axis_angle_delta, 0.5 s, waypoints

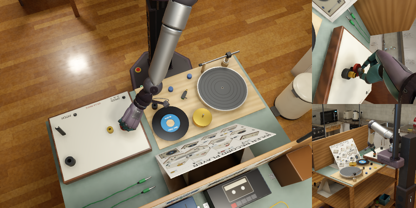R 642 -323 112, -21 -55 -81, 94 -35 0, 5, tips 15 31 124, 16 57 125, 7 45 63, -10 42 56, -22 42 51. Base. Camera 1055 -263 1161, -42 8 -91, 20 98 0

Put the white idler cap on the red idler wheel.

position: 0.0 0.0 0.0; rotation: 0.16 -0.87 0.47 0.6; gripper: 1.1; thumb: 0.0 -0.5 0.0; index: 0.0 0.5 0.1; middle: 0.0 0.0 0.0; ring: 0.0 0.0 0.0; little: 0.0 0.0 0.0
base: 0.0 0.0 0.0
